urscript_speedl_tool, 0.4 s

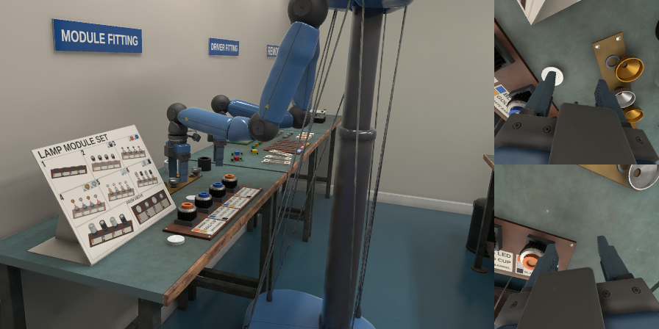R -98 415 1622, -2 100 -1, -19 1 98, 62. L -228 431 1439, 1 100 -1, -62 1 78, 62. Base. Camera 1314, 1 25 97, 100 -4 0

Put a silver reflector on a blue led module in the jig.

speedl(in_tool([-0.006, 0.045, 0.002, 0.01, -0.04, 0.00]), a=5) # right
rq_move(87) # right
speedl(in_tool([-0.088, 0.199, 0.023, -0.01, 0.00, -0.57]), a=5) # left
rq_move(87) # left
set_base([0.000, 0.000, 0.000])
